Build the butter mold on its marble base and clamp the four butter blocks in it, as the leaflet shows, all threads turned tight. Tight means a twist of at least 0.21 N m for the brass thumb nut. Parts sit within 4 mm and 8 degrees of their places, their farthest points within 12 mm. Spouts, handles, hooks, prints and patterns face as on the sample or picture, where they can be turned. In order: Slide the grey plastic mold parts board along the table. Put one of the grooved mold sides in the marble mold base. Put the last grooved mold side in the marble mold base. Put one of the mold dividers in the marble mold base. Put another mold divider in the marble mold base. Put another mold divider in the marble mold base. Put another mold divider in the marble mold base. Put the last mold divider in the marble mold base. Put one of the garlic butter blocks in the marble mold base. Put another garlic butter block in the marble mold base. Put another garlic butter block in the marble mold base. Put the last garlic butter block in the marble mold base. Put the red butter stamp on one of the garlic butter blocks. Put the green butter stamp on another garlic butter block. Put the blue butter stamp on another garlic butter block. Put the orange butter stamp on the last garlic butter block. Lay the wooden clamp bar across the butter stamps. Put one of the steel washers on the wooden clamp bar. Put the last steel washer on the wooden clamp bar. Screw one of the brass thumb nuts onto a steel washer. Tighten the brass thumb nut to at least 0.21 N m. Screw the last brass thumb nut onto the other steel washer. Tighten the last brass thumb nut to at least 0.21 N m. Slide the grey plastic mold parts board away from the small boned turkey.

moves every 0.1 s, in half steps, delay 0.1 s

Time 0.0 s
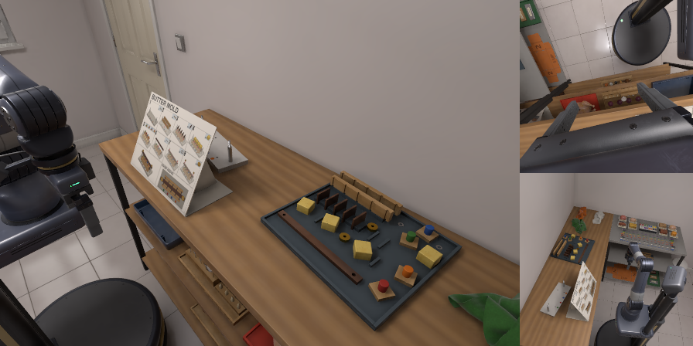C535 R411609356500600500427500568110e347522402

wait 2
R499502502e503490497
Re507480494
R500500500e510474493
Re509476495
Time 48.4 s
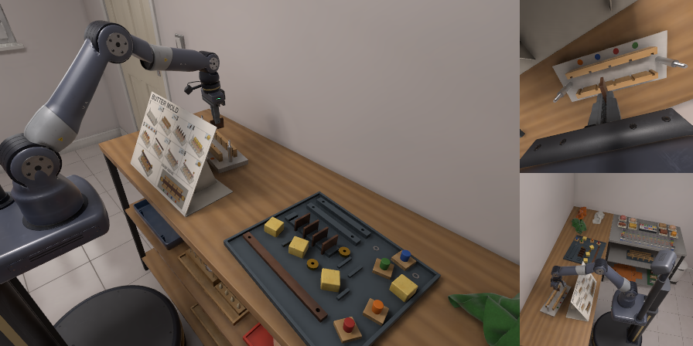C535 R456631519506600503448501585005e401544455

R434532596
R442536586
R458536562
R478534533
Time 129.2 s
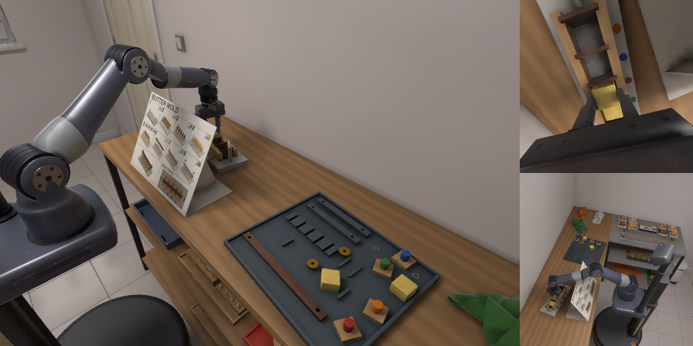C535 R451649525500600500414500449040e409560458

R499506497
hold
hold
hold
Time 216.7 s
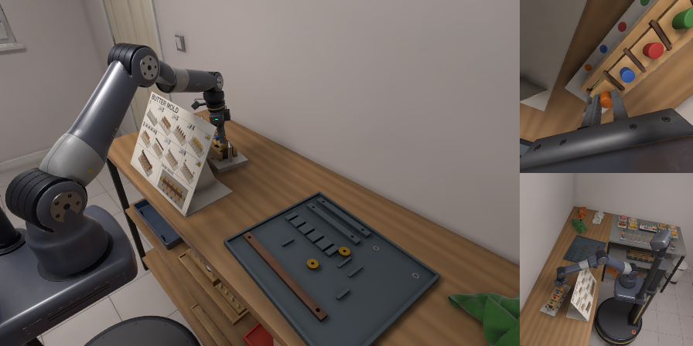C535 R464644503511599500499500600020e423553433

R501498496
R501502496
R501504496
R499506496
R499508496
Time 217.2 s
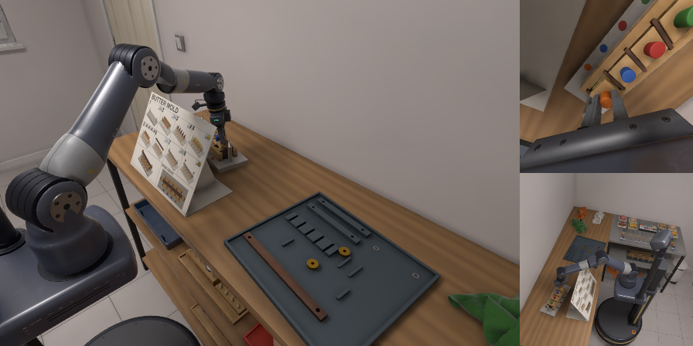C535 R465645503511599500499500600020e424554433

R499508497
R501508498
R499508497
R499508496
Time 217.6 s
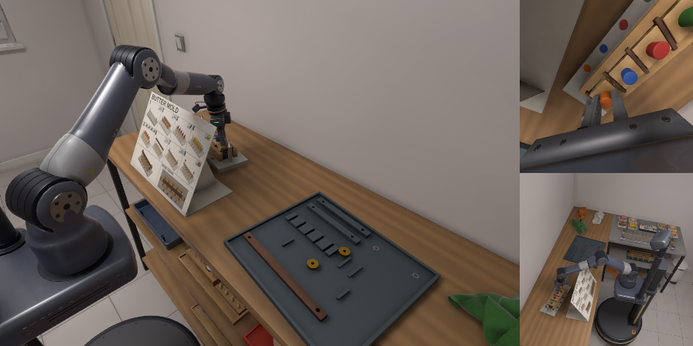C535 R465647503511599500499500600020e424555433

R499506496
R501504498
R501502498
hold
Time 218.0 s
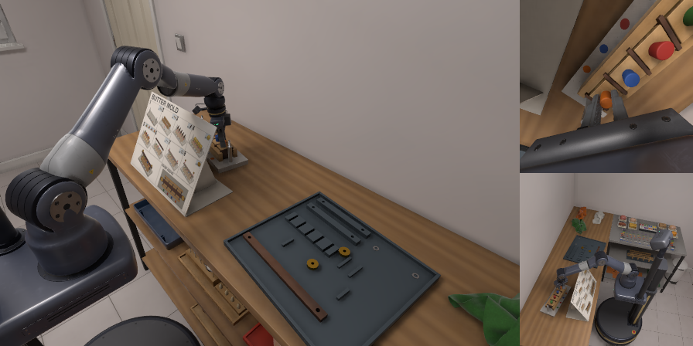C535 R465649503511599500499500600020e424555434

hold
R499498497500500500511
hold
hold
hold
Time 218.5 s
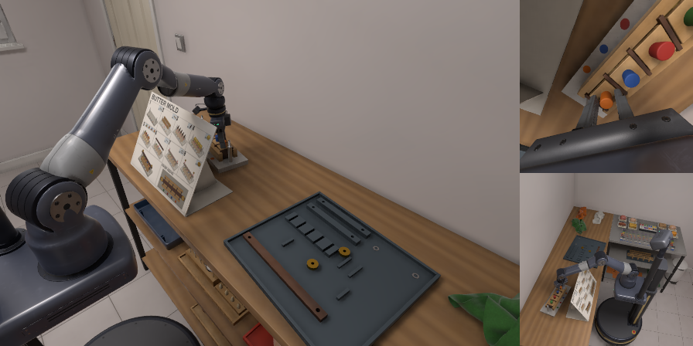C535 R464649503511599500499500600031e424556434

R501490498
R501472496
R502446494
R503418491500502500500
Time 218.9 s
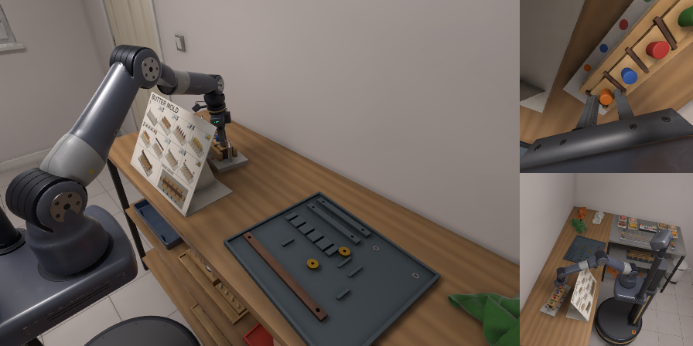C535 R465645503511599500499500600031e424554433

R506398477500506500500
R513394454500512500500
R524402430501516503500
R531426407501520503500
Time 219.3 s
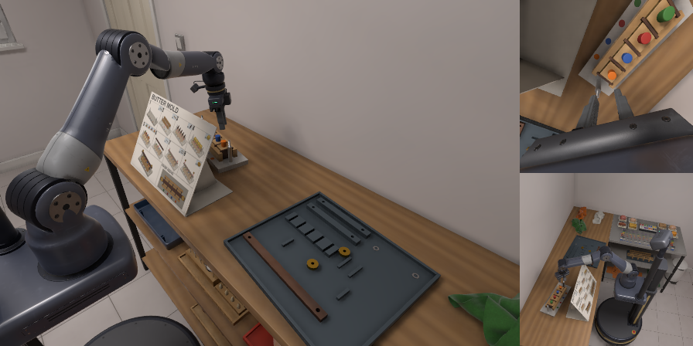C535 R467624496511599500505500600031e422545426

R536448392499522502500
R537468384499522504500
R540486381499522504500
R541498379499524502500
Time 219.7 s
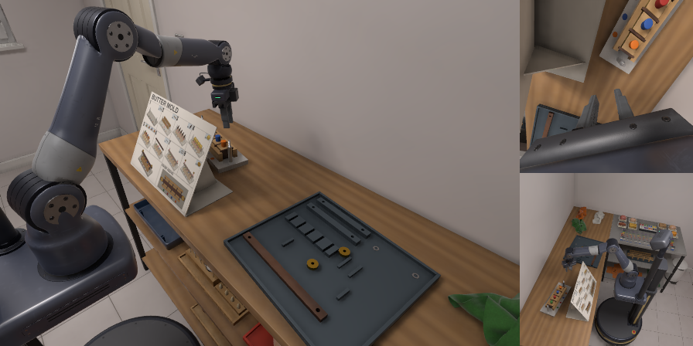C535 R475614473508600499521500598031e422532410

R541508377501524503500
R541514379501524503500
R539520382499522502500
R540524381499522502500
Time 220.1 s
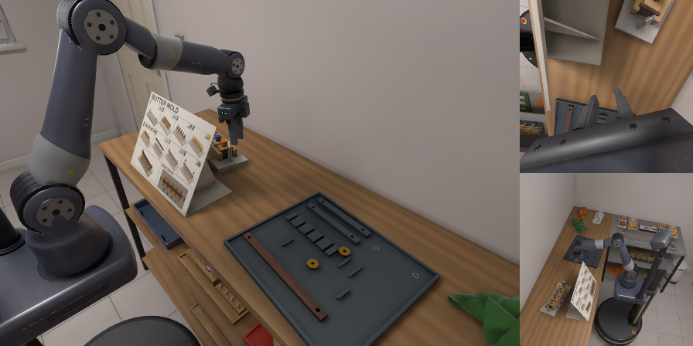C535 R484616446506600498539499592031e423525397

R539526382499524502500
R539526382499524502500
R539528382501522503500
R539528382502522501500
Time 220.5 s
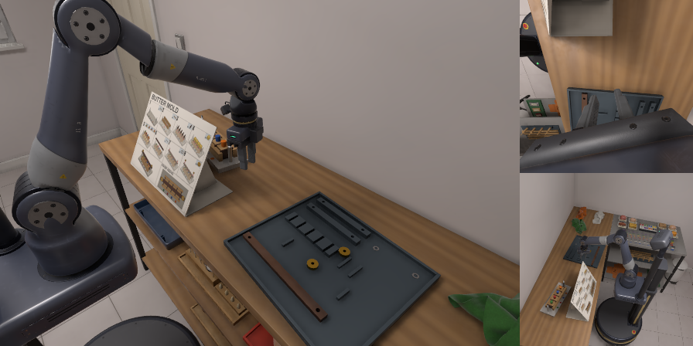C535 R493622421503600498554500584031e426523387

R539532384500524500500
R540536387499524502500
R539540389501522503500
R538544388502522501500
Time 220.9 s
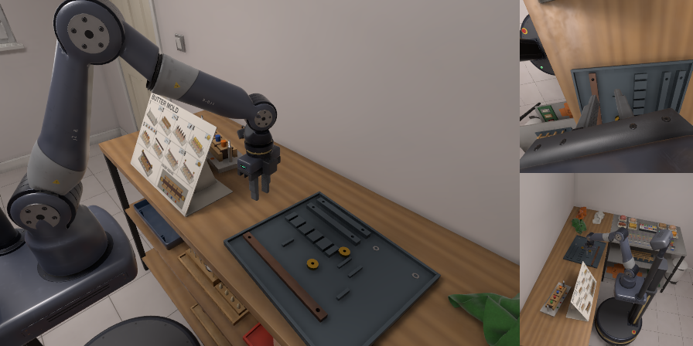C535 R502630396501600499568500573031e432525378

R534550391500522500500
R535560396500520500500
R531568409500516500500
R524576430500512500500
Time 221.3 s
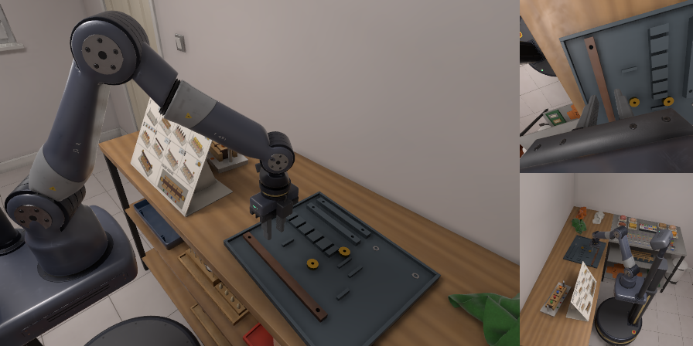C535 R510642372500600500579500562031e442530369

R515570454
R508554477500502500500
R502532494
R498514499
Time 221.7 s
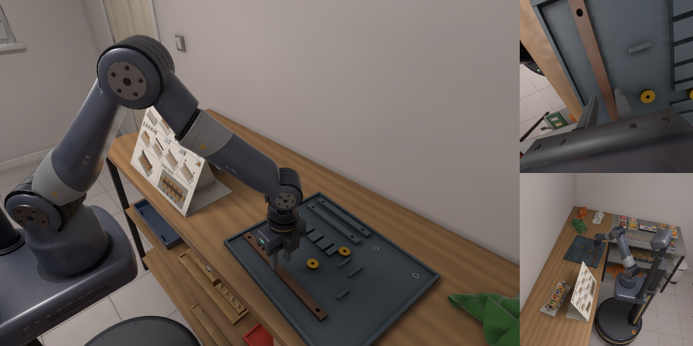C535 R513656364500600500581500558031e452538364

R498502499498500499500
R498498499
hold
hold
hold
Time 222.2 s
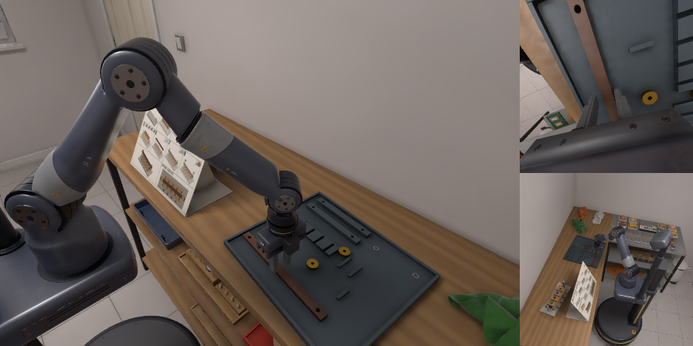C535 R513657364500600499581500558031e453539364

R497500503
hold
hold
hold
R499508497
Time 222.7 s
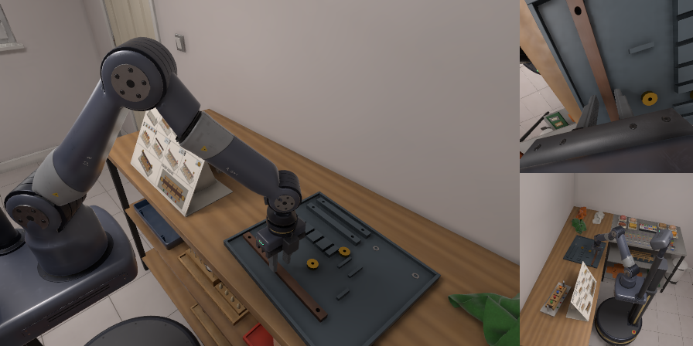C535 R513657364500600499581500558031e453539364

R499518497
R501524498
R500522500
R498518499
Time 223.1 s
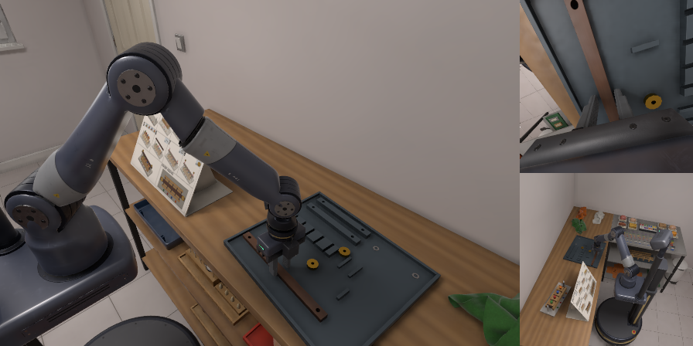C535 R513662364500600500581500558031e455541364

R498514499
hold
hold
hold
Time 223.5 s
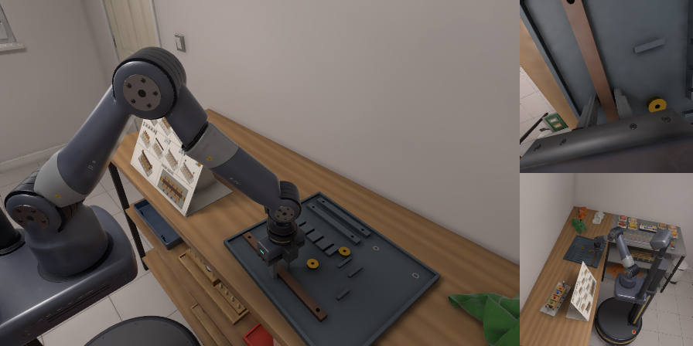C535 R513664364500600500581500558031e456543364

R498498499500500500482
hold
hold
hold
R499490502
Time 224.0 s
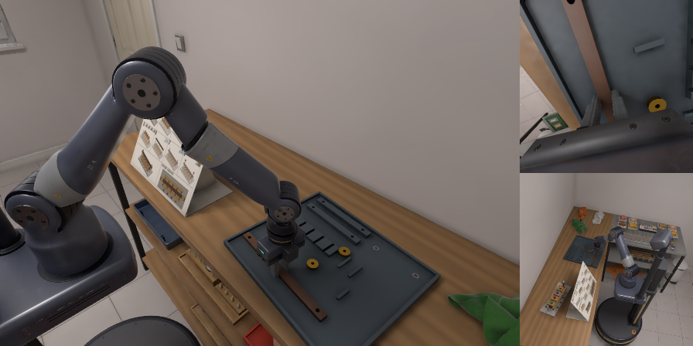C535 R513664364500600500581500558021e456542364

R499472504
R496450518500500500490
R492430544
R492426573500502500500
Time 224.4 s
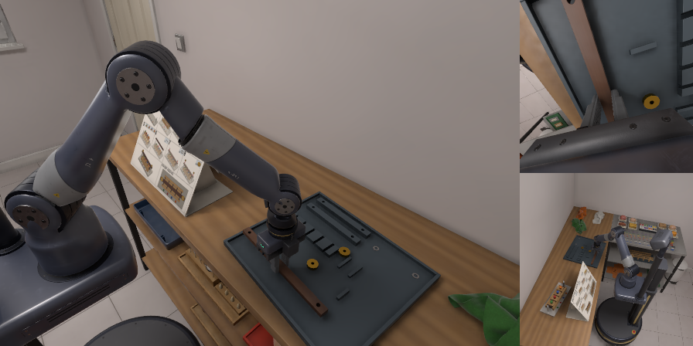C535 R513656367500600499581500558021e451537367

R494434599
R498448613
R499456622
R498468624502502501500
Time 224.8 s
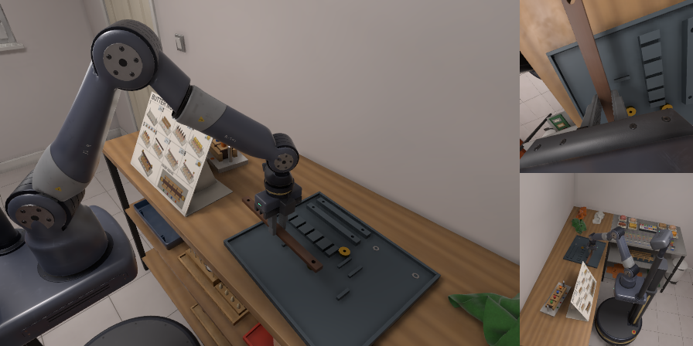C535 R512643389500600499582500557021e445533378

R498474626
R495478627501502498500
R491482628501502498500
R485484626502502501500
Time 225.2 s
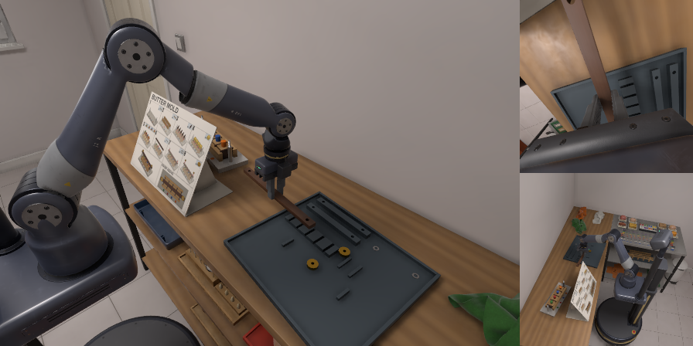C535 R511638413500600499583500556021e444535387

R481486625502502501500
R472486621
R463484623
R456484618500502500500
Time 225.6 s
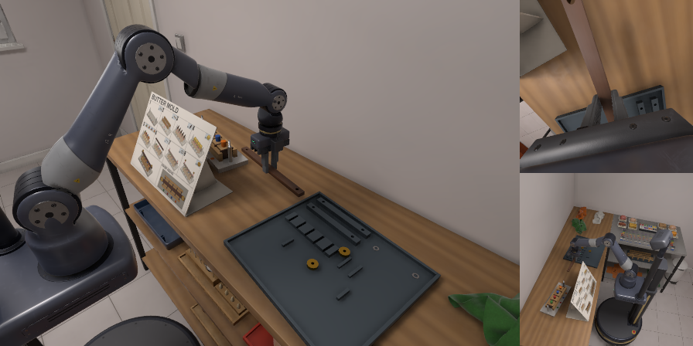C535 R506634444500600499583500555021e442540403

R447486615
R437486612502502501500
R432484608503502499500
R428486602
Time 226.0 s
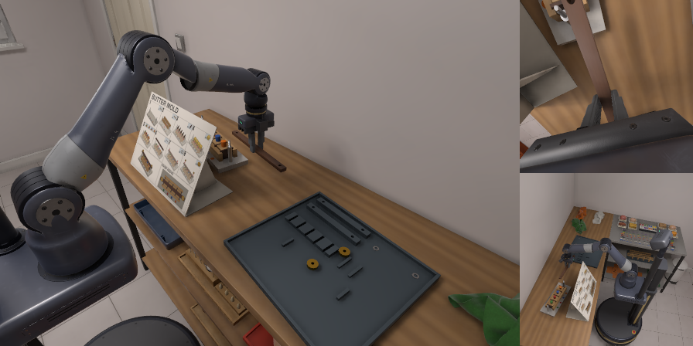C535 R496632467500600499584500554021e439544412

R422488600502502501500
R419490595
R416492594500502500500
R416494594500502500500
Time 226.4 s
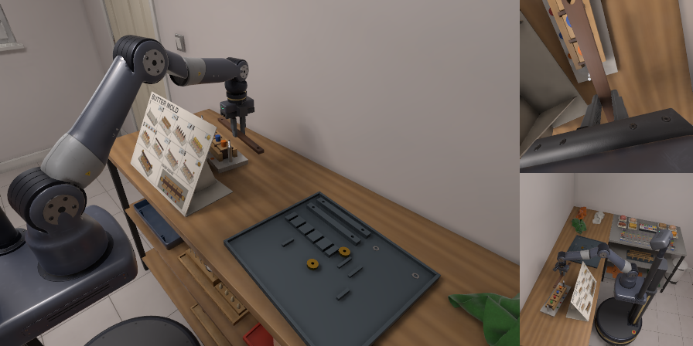C535 R479629490501600500585499553021e431548423

R415498596
R424504588
R433512581
R452520560
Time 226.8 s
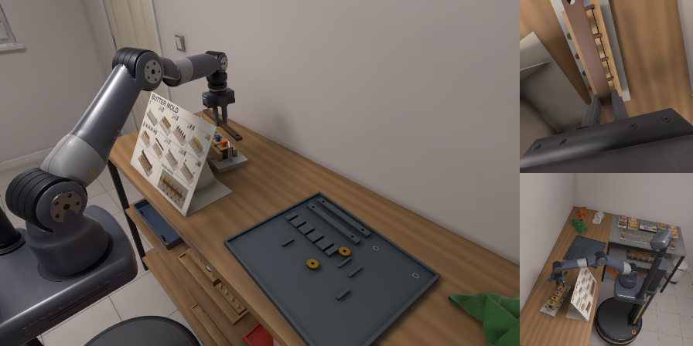C535 R461629511501600499586499552021e424558436

R477526532
R492522512502502501500
hold
R499500497
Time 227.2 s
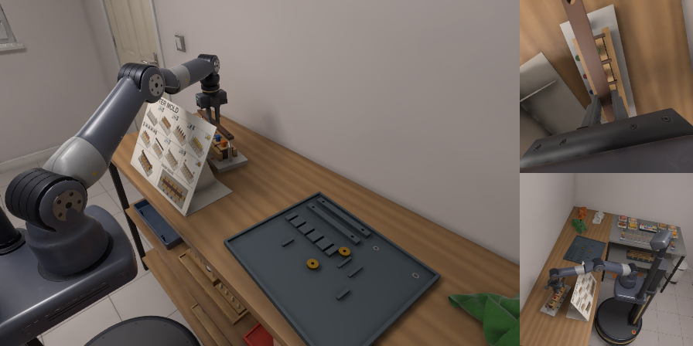C535 R454634520501600500586499551021e421567442

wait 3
R501498496
R502498494
hold
hold
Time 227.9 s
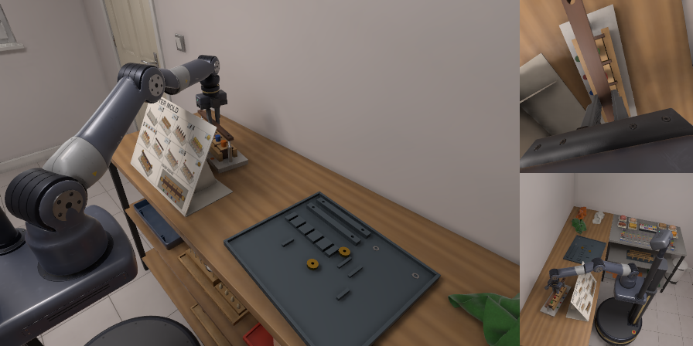C535 R454635520501600500586499551021e422567442

hold
R499498496
R499500496
R499504496
R501508496
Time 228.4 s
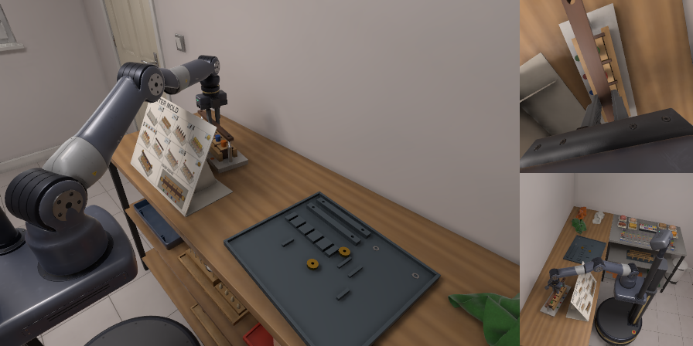C535 R454635519501600500586499551021e422567442

R501508496
R499508496
R499508497
R499508497
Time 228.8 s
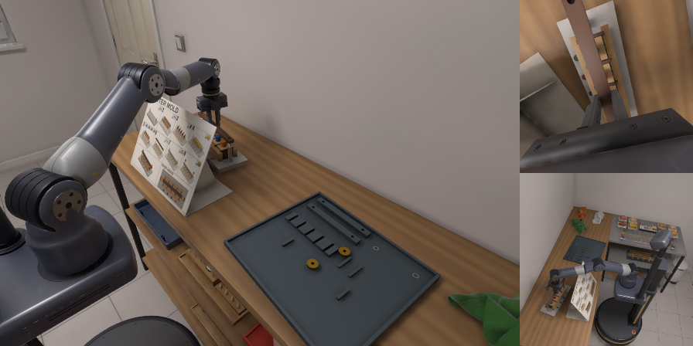C535 R454638519501600500586499551021e422567442

R501510498
R499508496
R499508496
R501506498500500500500
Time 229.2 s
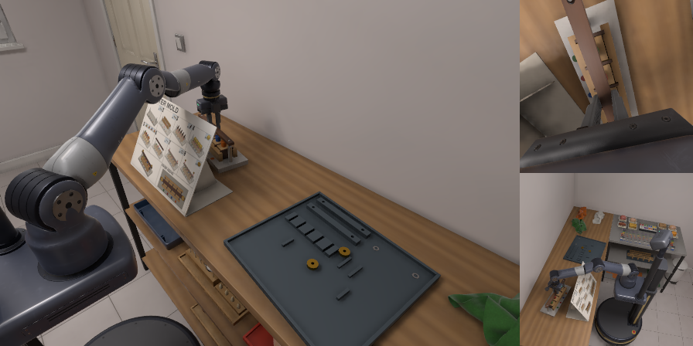C535 R454640519501600500586499551021e422568442

R501508498
R501508498
R499508497
R499508497
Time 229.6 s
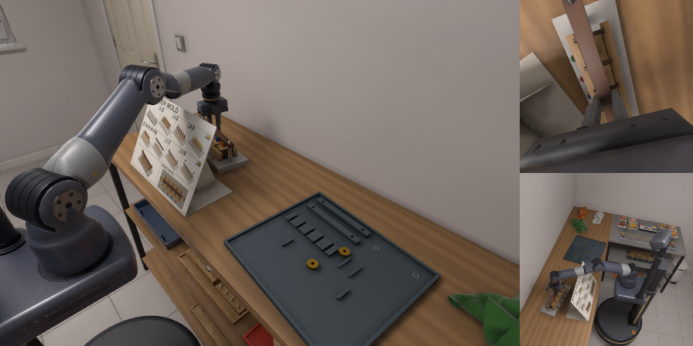C535 R454642519501600500586500551021e422569442

R499506496
hold
hold
hold
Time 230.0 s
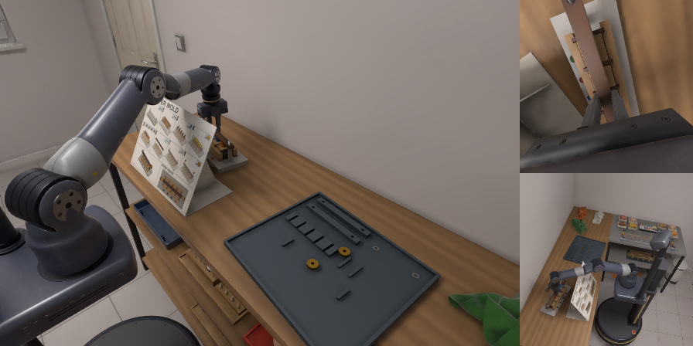C535 R454643519501600500586499551021e422569443

R501500498500500500510
R501500498500500500509
hold
R499498496
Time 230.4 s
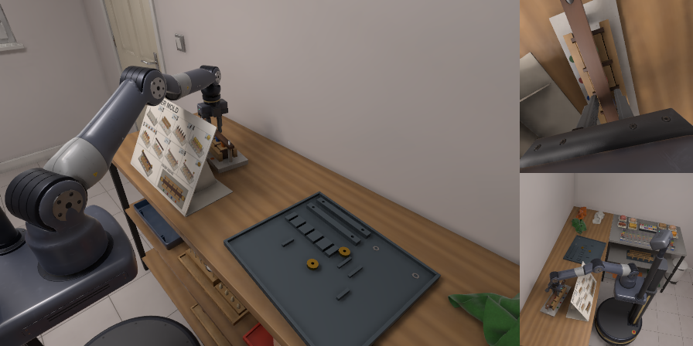C535 R454644519501600500586500551030e422570443

R499488496
R501470496
R511456487
R525450468
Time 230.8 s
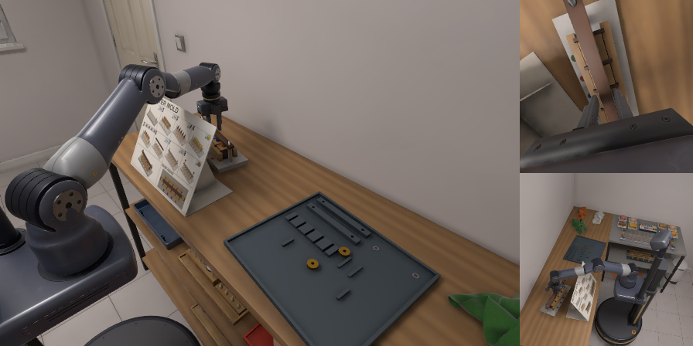C535 R455640519501600500586499551030e422568442

R546460444
R569470420
R582484407500498500500
R582492405
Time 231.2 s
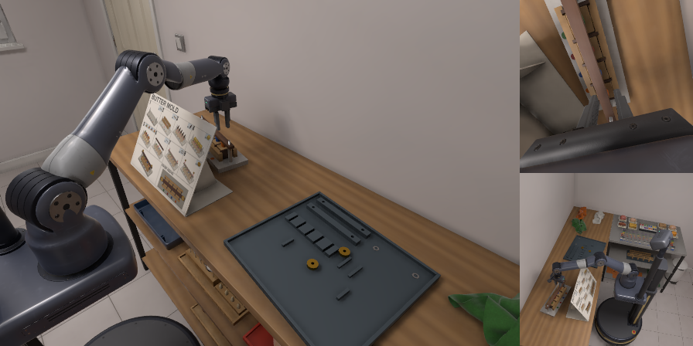C535 R467632506501600500586499551030e426558435

R582500407500498500500
R585502404500498500500
R583506403500496500500
R582508405
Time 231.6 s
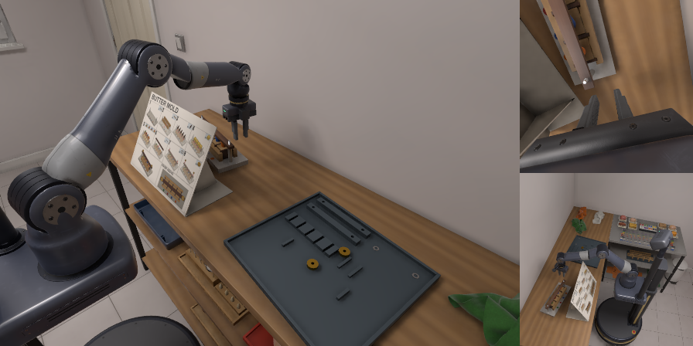C535 R485633485500600500585500553030e434550423

R582510407
R584510408498498499500
R582512405498496499500
R582514405
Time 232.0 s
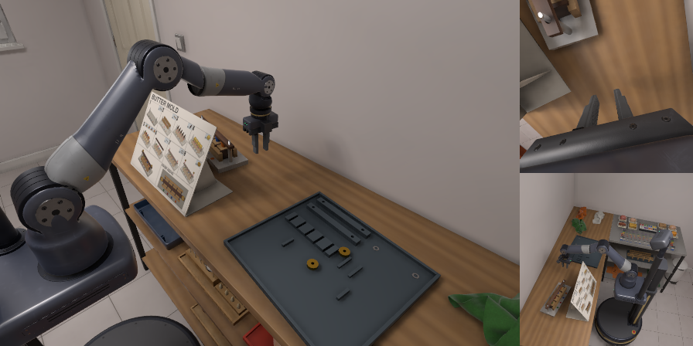C535 R503635465500600500584500555030e443549414

R585514404500498500500
R584516406
R582518405500498500500
R580520407501496498500
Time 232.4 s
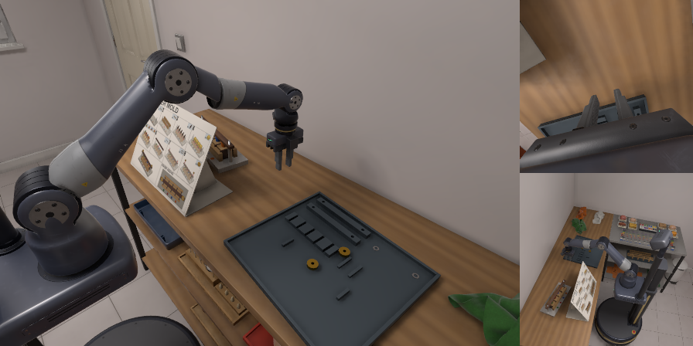C535 R522639445500600500583500556030e453552405

R582524407
R581528411500498500500
R572536417
R563544424499498497500
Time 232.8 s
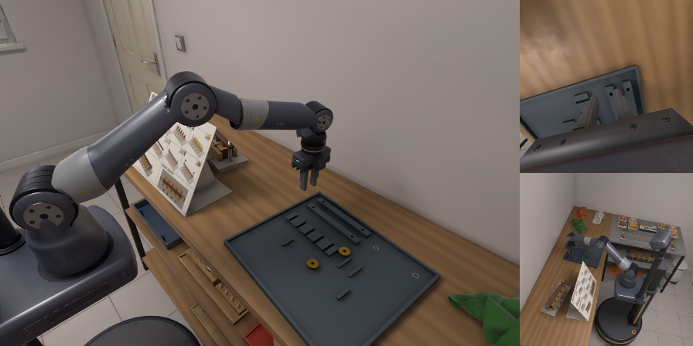C535 R540645426500600500582500558030e463561396

R546544444
R525536470
R508524488500500500500
hold
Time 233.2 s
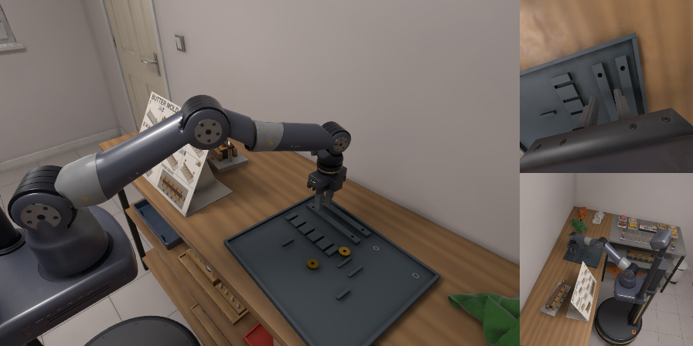C535 R549654415500600500581500558030e471572391

R498500499
hold
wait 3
R497498501
hold
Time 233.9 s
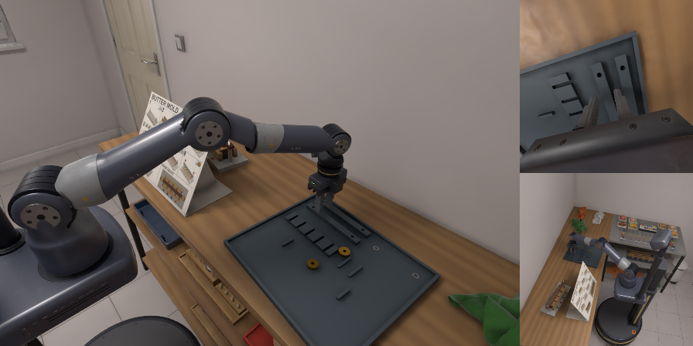C535 R549655415500600500581500558030e471573391

R497500501
hold
hold
B500499500
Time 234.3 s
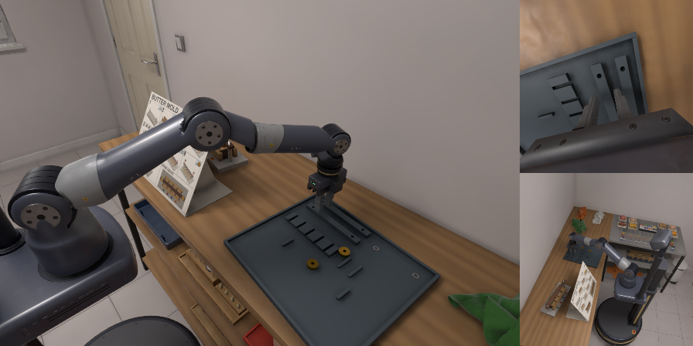C535 R549655416500600500581500558030e471574391

B500494500
B500484500
R499498497 B500471500
B500460500
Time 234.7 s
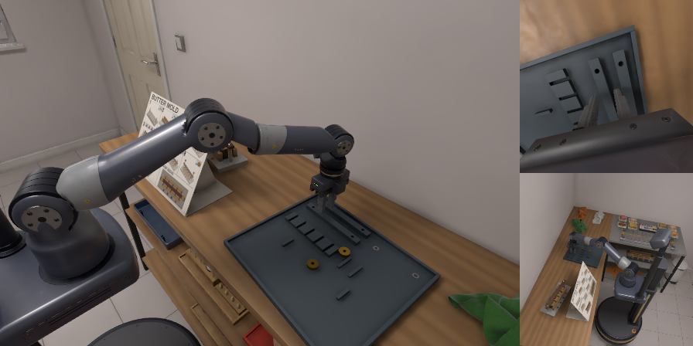C535 R551655413500600499581500558030e473574389

B500451500
B500445500
R498498499 B500439500
B500436500
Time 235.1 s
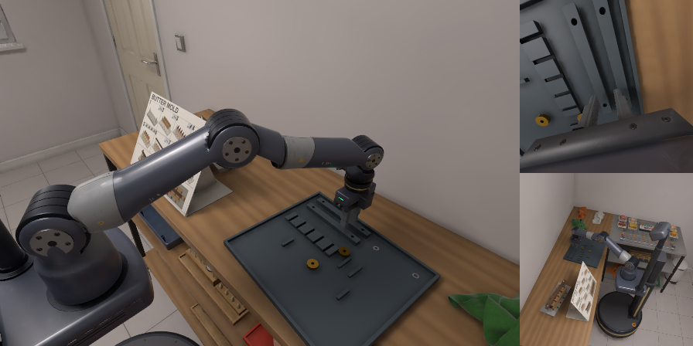C535 R566655396500600499581500558030e486573373

B500436500
B500437500
B500440500
B500447499
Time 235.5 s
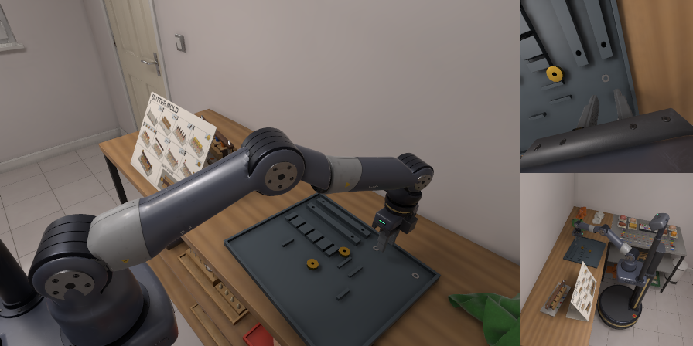C535 R585655375500600500581500558030e505573352

B500454499
B500465500
B500475500
B500486500
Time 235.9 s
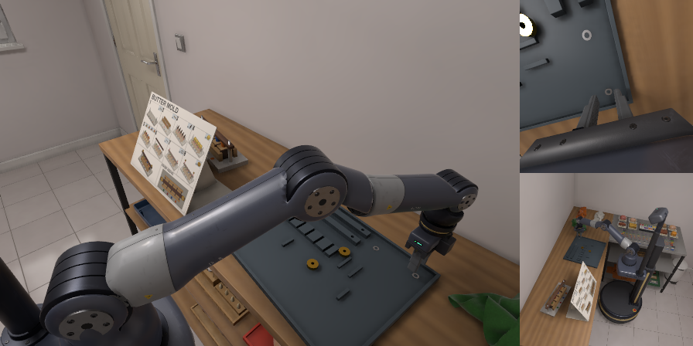C535 R597655361500600500581500558030e519573337

hold
hold
hold
hold
